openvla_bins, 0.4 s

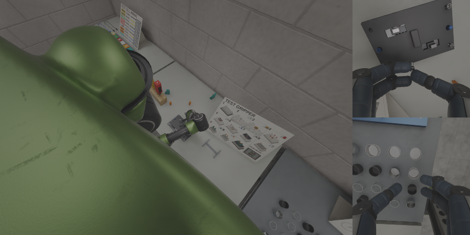R 620 698 450, 0 44 90, -63 70 -34, 30, tips 0 -24 146, 12 23 146, -12 23 146. L 86 33 855, -9 32 94, -34 -90 27, 0, tips 0 8 129, 12 -9 132, -12 -6 130. Base. Camera 889, 0 -43 -90

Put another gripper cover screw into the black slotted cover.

128 128 128 128 128 128 62 128 128 128 128 128 128 128 128 128 149 153 133 128 135 147 0 128 128 129 128 129 127 128 128 128 128 128 128
